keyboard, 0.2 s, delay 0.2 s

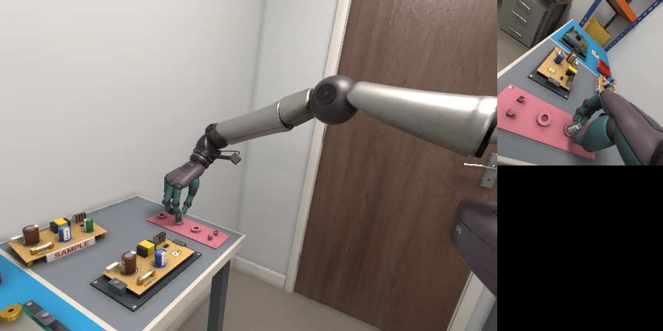R -150 314 619, -9 100 -3, -57 -8 -82, 14, tips 15 33 125, 24 61 126, 6 62 125, -10 40 66, -22 39 60. Camera 358, 3 26 97, 99 -12 0

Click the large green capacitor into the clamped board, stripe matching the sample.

> r2 x7 thumb 1 10 -3 index -1 0 -1 middle 0 0 -1 ring 0 0 -3 little 0 2 -1
